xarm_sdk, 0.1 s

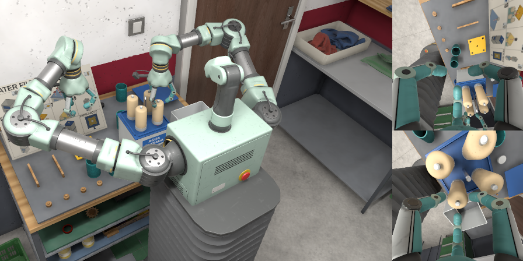R 434 -40 1094, 0 0 -100, 54 -84 0, 52, tips 0 -34 146, 29 17 146, -29 17 146. L 451 283 1158, 0 0 -100, 97 26 0, 43, tips 0 30 132, 26 -15 132, -26 -15 132. Base. Camera -574 601 2065, 56 -47 -68, -56 -82 11
right.set_servo_cartesian([434.1, -40.1, 1093.6, -179.9, 0.2, 32.4])
right.set_gripper_position(309)
right.move_thumb(0.0, -34.1, 146.1)
right.move_index(29.2, 16.7, 146.2)
right.move_middle(-29.2, 16.8, 146.3)
left.set_servo_cartesian([450.7, 282.9, 1157.7, -179.8, 0.2, 105.2])
left.set_gripper_position(260)
left.move_thumb(0.0, 29.7, 132.3)
left.move_index(25.8, -14.8, 132.3)
left.move_middle(-25.7, -14.8, 132.0)
base.move(0.0, 0.0, 0.0)

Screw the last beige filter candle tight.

right.set_servo_cartesian([434.5, -39.4, 1097.5, -179.9, 0.2, 63.9])
right.set_gripper_position(264)
right.move_thumb(0.0, -30.8, 146.9)
right.move_index(26.0, 15.6, 147.1)
right.move_middle(-25.2, 14.8, 146.3)
left.set_servo_cartesian([450.9, 282.8, 1157.6, -179.8, 0.2, 105.2])
left.move_index(25.5, -15.0, 132.1)
left.move_middle(-25.8, -14.8, 131.9)
base.move(-0.1, 0.0, 0.0)
